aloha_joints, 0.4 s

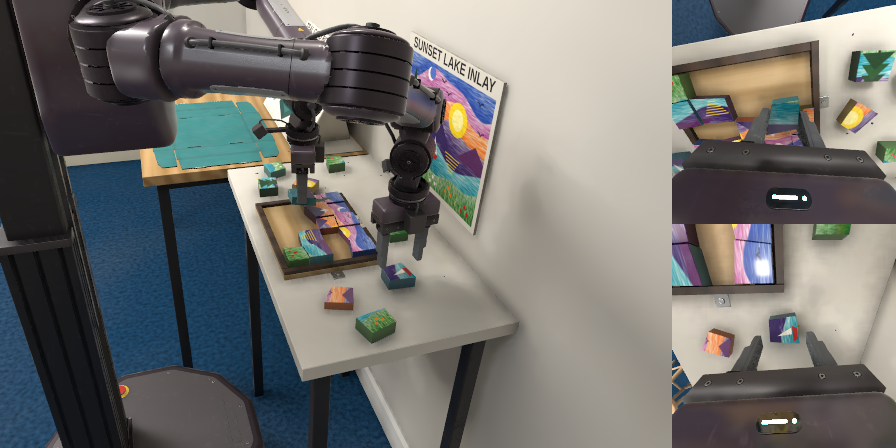R joints 94 39 -117 93 -65 2 51, 496 -204 861, 0 1 -100, 100 6 0, 63. L joints 90 24 -110 109 -72 -7 -20, 385 60 870, 0 1 -100, 25 97 1, 42. Torso joints 755. Base. Camera 91 -945 1445, 30 79 -53, 94 -33 4
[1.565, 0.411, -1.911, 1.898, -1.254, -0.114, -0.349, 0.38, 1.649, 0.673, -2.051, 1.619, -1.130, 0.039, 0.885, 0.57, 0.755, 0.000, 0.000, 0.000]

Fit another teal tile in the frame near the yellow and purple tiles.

[1.537, 0.335, -1.907, 1.875, -1.248, -0.140, -0.134, 0.29, 1.641, 0.670, -2.054, 1.612, -1.122, 0.036, 0.882, 0.57, 0.759, 0.000, 0.000, 0.000]
